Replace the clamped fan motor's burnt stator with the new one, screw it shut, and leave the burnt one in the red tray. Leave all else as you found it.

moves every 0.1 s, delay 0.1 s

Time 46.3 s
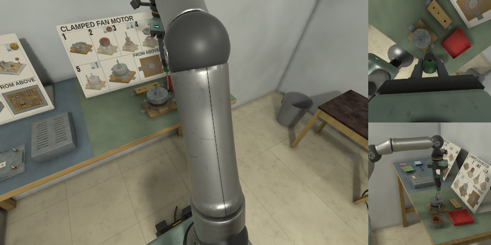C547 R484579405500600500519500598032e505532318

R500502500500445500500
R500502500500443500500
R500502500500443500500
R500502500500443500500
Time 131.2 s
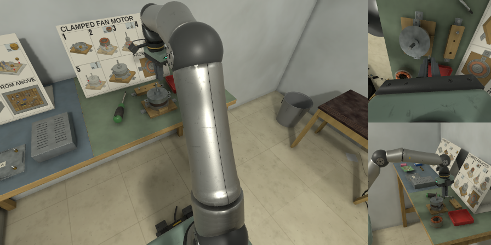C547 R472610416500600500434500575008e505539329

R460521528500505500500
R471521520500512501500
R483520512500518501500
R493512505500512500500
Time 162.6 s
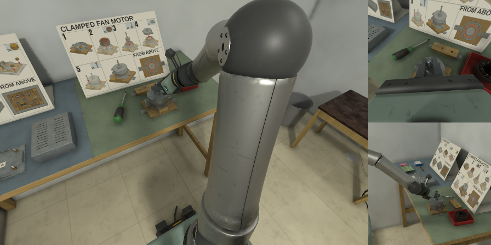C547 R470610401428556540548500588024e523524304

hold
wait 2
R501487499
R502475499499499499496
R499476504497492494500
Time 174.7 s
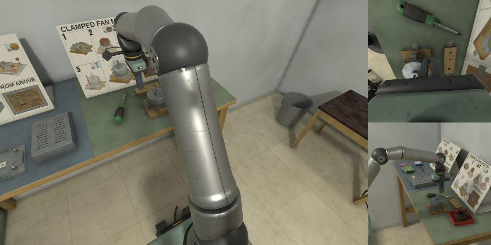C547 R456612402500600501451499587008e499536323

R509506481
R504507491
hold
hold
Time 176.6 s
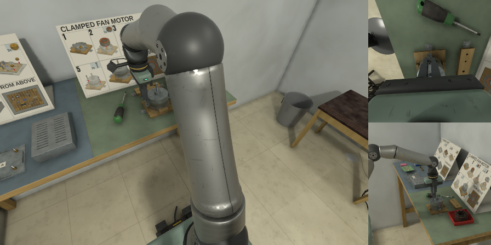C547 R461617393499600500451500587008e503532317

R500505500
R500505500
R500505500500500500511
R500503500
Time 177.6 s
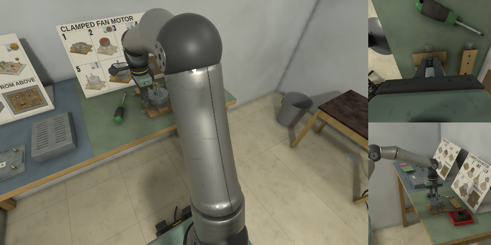C547 R461621393499600500451500587019e502532318

R494483495499471501500
R490496492500456501500
R490501491501450500500e506500502
R490501492502450499500e506500502
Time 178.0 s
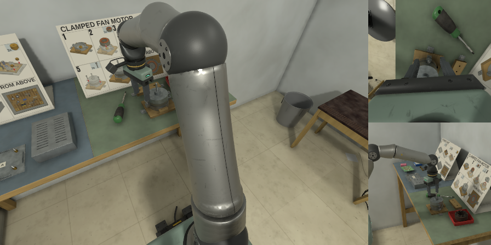C547 R458614390498600498419500558054e504531317

R490502492502450499500
R489501491501449500500
R490501492500449500500
R490502491500449500500
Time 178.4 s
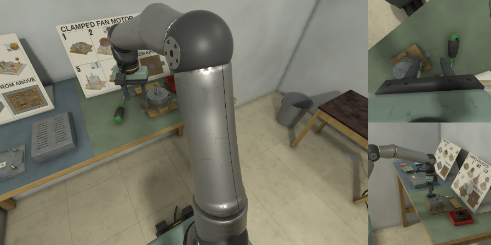C547 R454615387500600500401500484054e506531317

R490502491500450500500
R489501492500450500500
R490501492500449500500
R490501491500450499500e505504507
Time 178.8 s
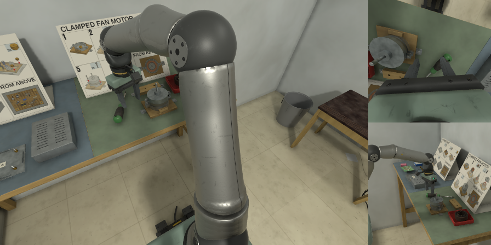C547 R449616383500600500441500419054e507531318

R493502492499454492500e497507511
R495501494499458485500
R496501495502461481500
R497500497505462480500
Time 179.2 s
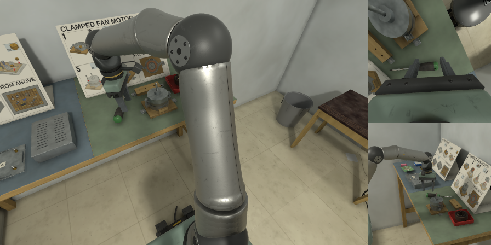C547 R446616380512599501509500400054e506534322

R496499498509463480500
R496499499512465481500
R495498500515466482500
R493498501517467484500
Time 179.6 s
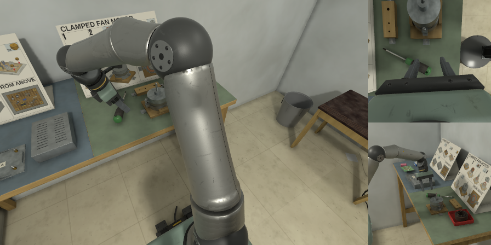C547 R444616379534590527562501421054e499534320

R491497501518466488500
R488498500517463491500
R485500499515458495500e517485473
R484505497513458498500
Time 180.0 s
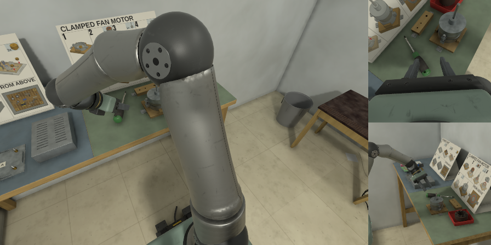C547 R440615379524571566594500465054e499529309

R490514497510472499500
R495521498508488500500
R498515500504496501500
R500504500501499501500
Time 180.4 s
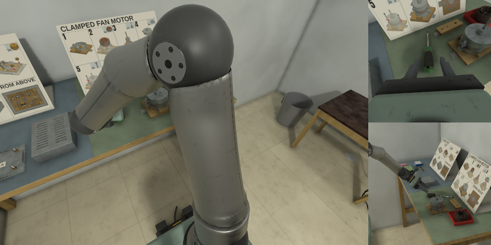C547 R435621378494558581600500508054e502526304

hold
hold
hold
R498511506500501500500
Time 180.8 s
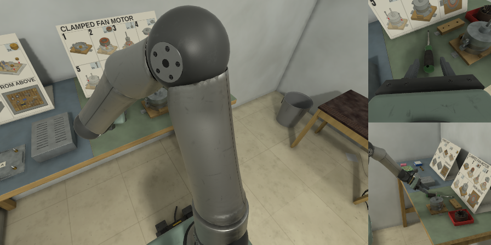C547 R435622378492558581600500509054e502527305

R496521510500502500500
R496524510500502500500
R499519506
R500511503
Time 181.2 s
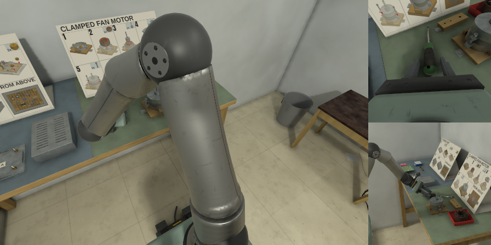C547 R434630381494558582600500507054e498531312

hold
hold
R500500500500500500460
R500500500500500500460
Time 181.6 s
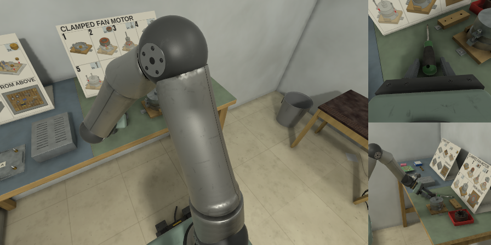C547 R434632382494558582600500507054e497532315

R500500500500500500460
R500500500500500500490
R500500500500500500490
R500500500500500500490
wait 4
R490488497493507499505
R481475494485515500500e498500499
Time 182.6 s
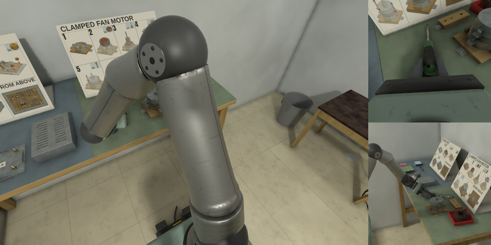C547 R434632382494558582600500507032e497532315

R478465493479516501500e502501504
R481460497475515503500
R483459499473514505500
R488461503473513506500
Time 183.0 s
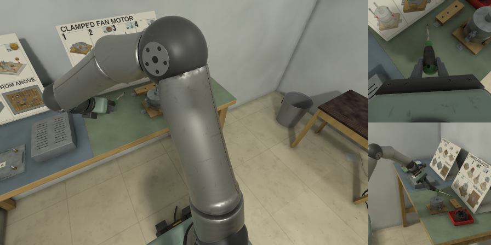C547 R426617380510579560599500484033e497533316

R493465508474512508500
R496468511474511509500
R501473514475510510500
R505476515475510511500
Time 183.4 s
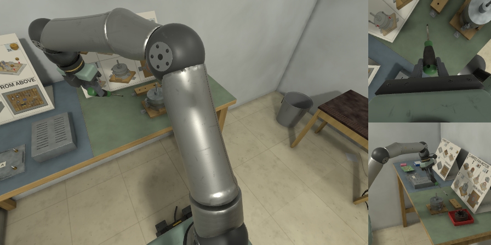C547 R422601382507598520594500465033e497539327

R509481517475511511500
R512486518476510512500
R516491518477510514500
R518494517478509514500
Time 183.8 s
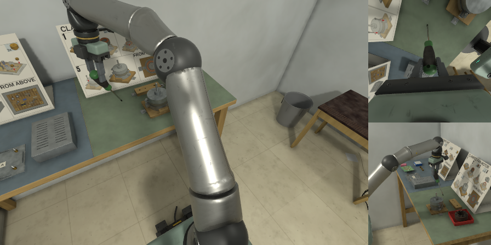C547 R425592389490598482587500451033e498550340

R516497513482507511500
R512501509487505508500
R507506504494503504500
R502509502
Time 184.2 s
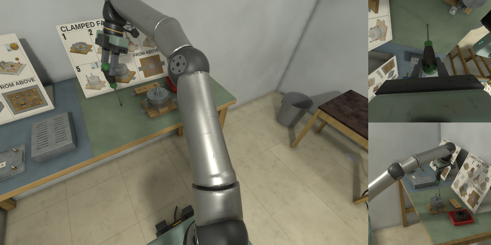C547 R432591395470586458581500442033e504559350

R500507500505500496500
R500505501510500492500e498490492
R500506502516500488500
R501508503520500486500
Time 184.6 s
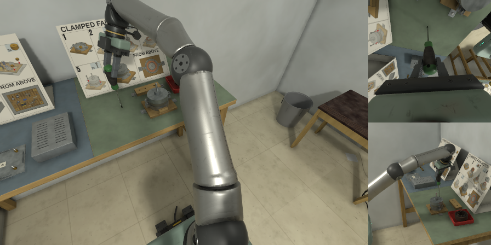C547 R433593395473589463581500441033e505558349

R501508502521500485500
R501509503520500485500
R501509503517500487500
R501509503512500491500
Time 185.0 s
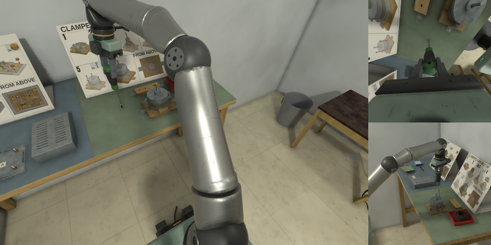C547 R433594396493599491581500441032e502548340

R502508503
R500507502500500499500
hold
R500506501500500499505
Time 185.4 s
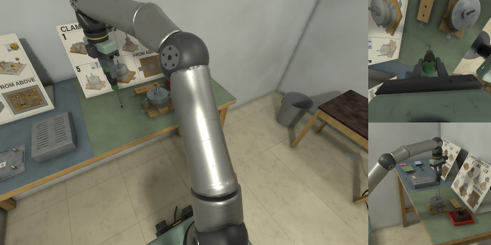C547 R433594396499600500581501441032e500546336

hold
hold
hold
R501494500500498499492
